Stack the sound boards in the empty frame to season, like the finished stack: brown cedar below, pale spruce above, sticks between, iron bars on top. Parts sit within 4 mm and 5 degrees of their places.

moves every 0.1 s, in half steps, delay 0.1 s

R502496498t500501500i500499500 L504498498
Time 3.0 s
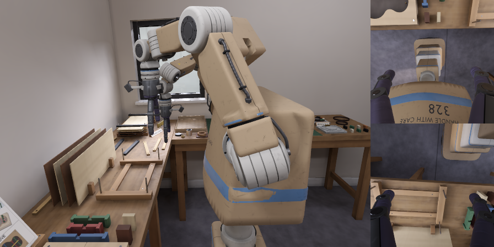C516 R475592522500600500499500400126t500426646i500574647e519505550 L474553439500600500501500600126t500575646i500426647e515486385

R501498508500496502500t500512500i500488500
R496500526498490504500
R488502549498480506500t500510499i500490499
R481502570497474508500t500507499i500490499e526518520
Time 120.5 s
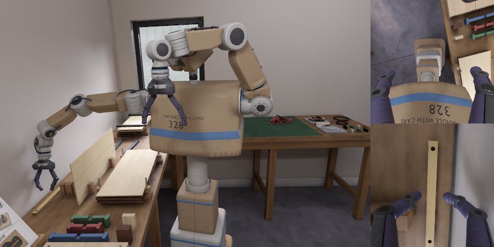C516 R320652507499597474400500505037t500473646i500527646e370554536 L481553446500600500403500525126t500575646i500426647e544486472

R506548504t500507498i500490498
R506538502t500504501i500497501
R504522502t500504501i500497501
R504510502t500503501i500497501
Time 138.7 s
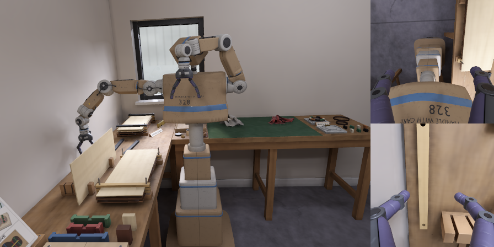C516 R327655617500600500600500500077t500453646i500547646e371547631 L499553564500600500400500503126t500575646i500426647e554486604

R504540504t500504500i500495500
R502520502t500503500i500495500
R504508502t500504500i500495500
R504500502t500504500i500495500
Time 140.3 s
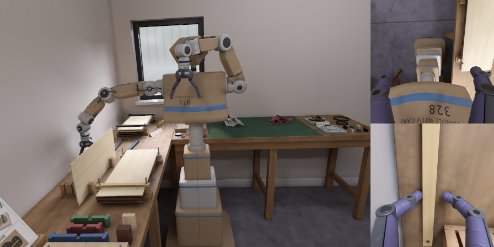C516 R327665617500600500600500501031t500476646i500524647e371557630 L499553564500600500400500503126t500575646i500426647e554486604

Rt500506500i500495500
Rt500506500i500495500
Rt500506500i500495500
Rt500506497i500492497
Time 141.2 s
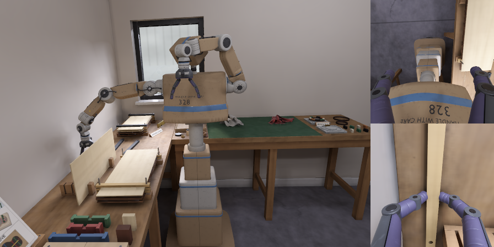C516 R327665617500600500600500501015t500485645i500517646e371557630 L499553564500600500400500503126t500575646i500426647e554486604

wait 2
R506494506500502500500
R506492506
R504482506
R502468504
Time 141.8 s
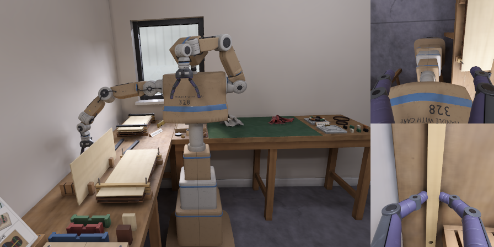C516 R328665617500600500600500500015t500485645i500517646e371557630 L499553564500600500400500503126t500575646i500426647e554486604

R504454504
R502446504
R502450504
R502462502
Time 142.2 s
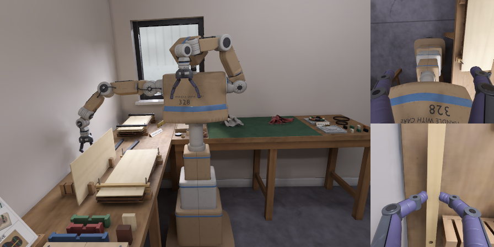C516 R327656618499600500600501500015t500485645i500517646e370548631 L499553564500600500400500503126t500575646i500426647e554486604

R504478502
hold
hold
R502496504
R504492504
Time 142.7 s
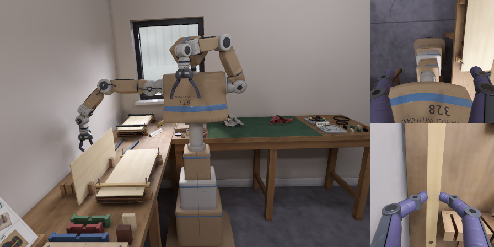C516 R327653617500600500600500500015t500485645i500517646e371544631 L499553564500600500400500503126t500575646i500426647e554486604

R510476501500506500500
R516458499500514500500
R524434498500524500500
R530416498500530498500
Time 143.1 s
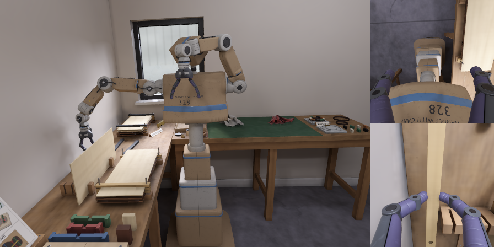C516 R329648617500600500600500493015t500485645i500517646e371540632 L499553564500600500400500503126t500575646i500426647e554486604

R532406500500532498500
R534404497500534498500
R534402495500536498500
R534402495498536498500
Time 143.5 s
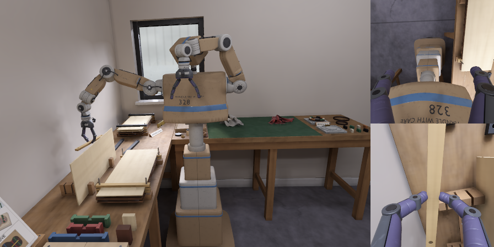C516 R335629616500600500595500470015t500485645i500517646e375523636 L499553564500600500400500503126t500575646i500426647e554486604

R534400495498536498500
R536402495500534498500
R534406495500532498500
R532412496500532498500
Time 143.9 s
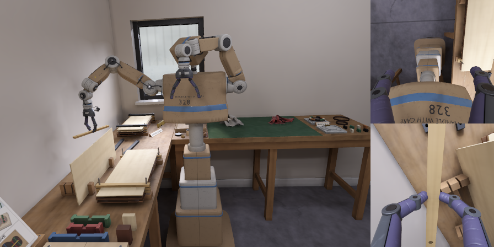C516 R342610615500600499585499447015t500485645i500517646e383509642 L499553564500600500400500503126t500575646i500426647e554486604

R524430496500526498500
R518450499500518498500
R510472501
hold
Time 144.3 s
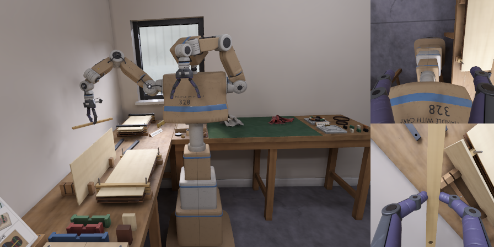C516 R346597614500600499575499434015t500485645i500517646e390501644 L499553564500600500400500503126t500575646i500426647e554486604

R502496502
hold
hold
hold
Rt500525487i500461477
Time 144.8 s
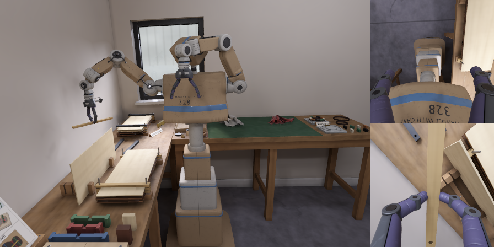C516 R346596614501600499575499434015t500485645i500517646e390501644 L499553564500600500400500503126t500575646i500426647e554486604

R502498502
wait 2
R502496502
hold
B501503499
B505511496
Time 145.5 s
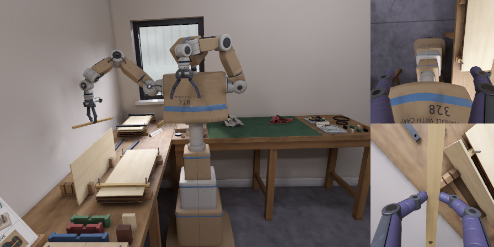C516 R346597614501600499575499434015t500485645i500517646e390501644 L499553564500600500400500503126t500575646i500426647e554486604

B510523491
B515535487
B519545484
B523552481
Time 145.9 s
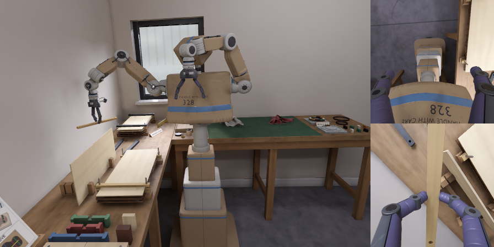C516 R356597614501600499573498432015t500485645i500517646e399501643 L507553560500600500400500506126t500575646i500426647e563485599

R502498500500502500500 B526558478
R498500500 B527560477
B527560478
B526558479
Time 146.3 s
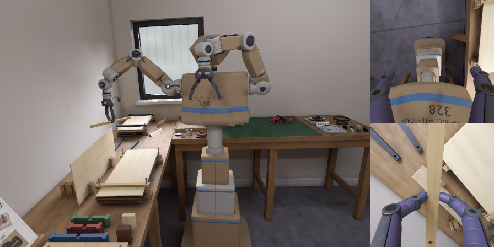C516 R379596612501600499568499427015t500485645i500517646e422501639 L526553548500600500401500512126t500575646i500426647e582486585

B523551481
B519544483
B514534488
B509523492
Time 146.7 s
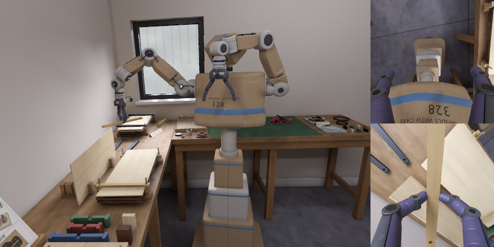C516 R398596609500600499564499423015t500485645i500517646e443501633 L542553538500600500402500518126t500575646i500426647e600486570

hold
hold
hold
R502498502
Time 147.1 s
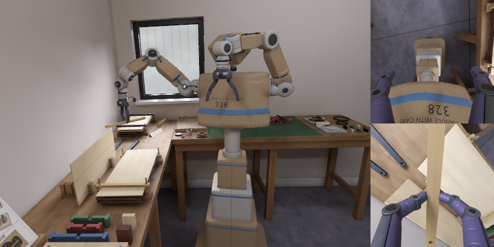C516 R401597609501600499563498423015t500485645i500517646e449501632 L544553537500600500402500518126t500575646i500426647e605486567

hold
hold
hold
hold
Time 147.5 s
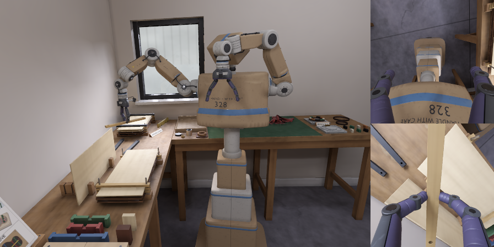C516 R401596608501600499563499423015t500485645i500517646e449501632 L545553536500600500402500518126t500575646i500426647e605486567

hold
R512514499500510500500
R526532494500522500500
R533548491498530500500 L506498502
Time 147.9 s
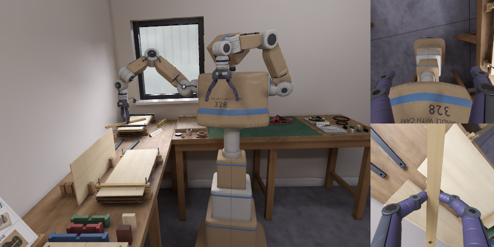C516 R402599608501600499560499420015t500485645i500517646e449502632 L544553536500600500402500518126t500575646i500426647e605486567

R535554489498534500500
R537560489498536500500
R539562489498538500500
R539560489498538500500
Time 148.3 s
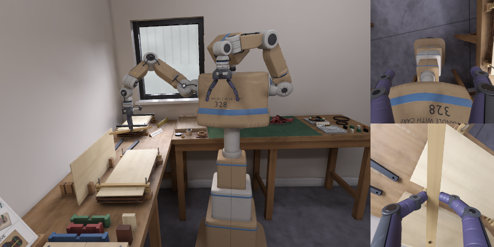C516 R409611606500600498538498408015t500485645i500517646e446508637 L544553536500600500402500518126t500575646i500426647e605486567

R539560489498538498500
R537560489498538498500
R537558491498538500500
R531548492498532500500
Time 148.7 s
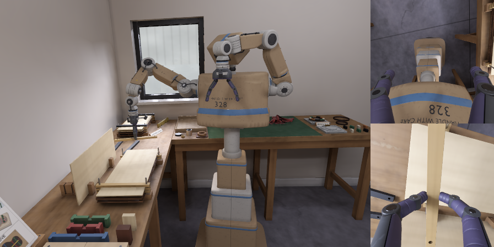C516 R416625603500600496512496401015t500485645i500517646e441516639 L544553536500600500402500518126t500575646i500426647e605486567

R528538494498526500500
R516522499500514500500
R508506499
hold
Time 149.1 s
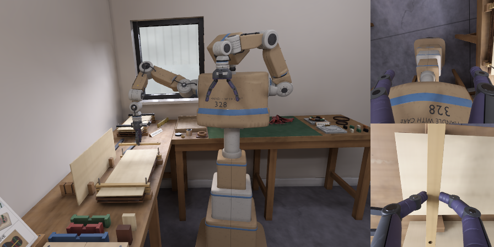C516 R421632602500600496496496400015t500485645i500517646e439521639 L544553536500600500402500518126t500575646i500426647e605486567

hold
R504508502
R504518502502500502500
R502524502
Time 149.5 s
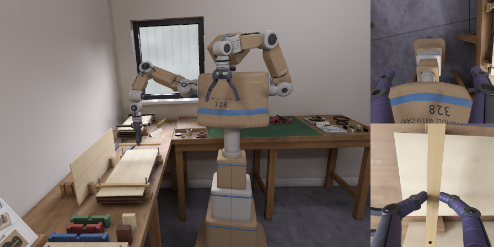C516 R421633602500600496497496400015t500485645i500517646e438521638 L544553536500600500402500518126t500575646i500426647e605486567

R502522502
R502520502500500500500
R504522502
R502532502
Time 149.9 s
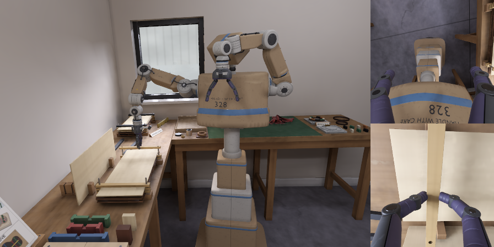C516 R421639602500600497497497400015t500485645i500517646e436525636 L544553536500600500402500518126t500575646i500426647e605486567

R502542502
R502538502
R502530502
R502514502
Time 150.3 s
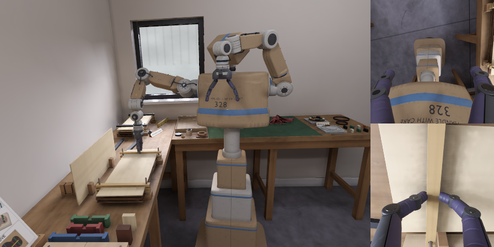C516 R421647602500600497497497400015t500485645i500517646e433530634 L544553536500600500402500518126t500575646i500426647e605486567

hold
Rt500524488i500461476
hold
Rt500519492i500469484
Rt500507498i500489496
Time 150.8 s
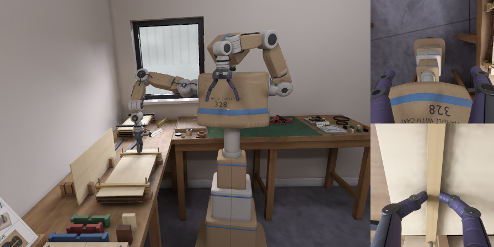C516 R421648602499600497497497400015t500485645i500517646e433532633 L544553536500600500402500518126t500575646i500426647e605486567

Rt500499500i500501500
Rt500497500i500503500
Rt500495500i500504500
Rt500490501i500506500
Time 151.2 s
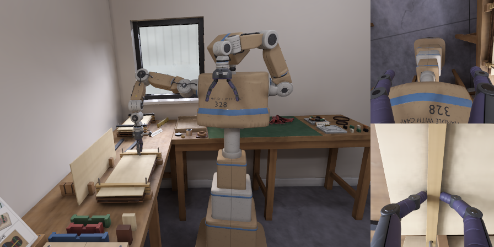C516 R421648602499600497497497400020t500484645i500521646e433532633 L544553536500600500402500518126t500575646i500426647e605486567

Rt500489501
Rt500489501i500502500
R502494502t500491501
R502478502
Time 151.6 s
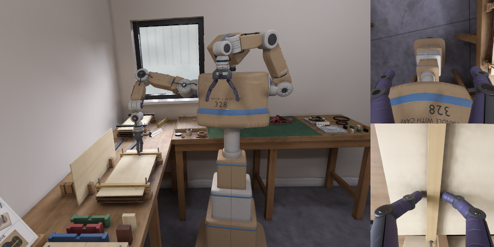C516 R421648602499600497497497400035t500474645i500525647e433532633 L544553536500600500402500518126t500575646i500426647e605486567

R500456498500498500500
R491434491498490502500t500507499i500492498
R478426480494478506500t500505500i500498500
R463430465491464511500t500505500
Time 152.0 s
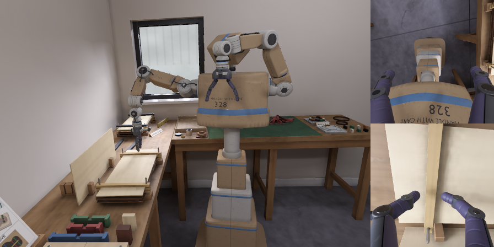C516 R419639600499600496501496400032t500473646i500521646e435527635 L544553536500600500402500518126t500575646i500426647e605486567

R448440456489454513500t500504499i500495499
R440448451489448513500t500510497i500485495
R440450449489448515500t500502500i500498500
R442448448487448515500t500506499i500493498
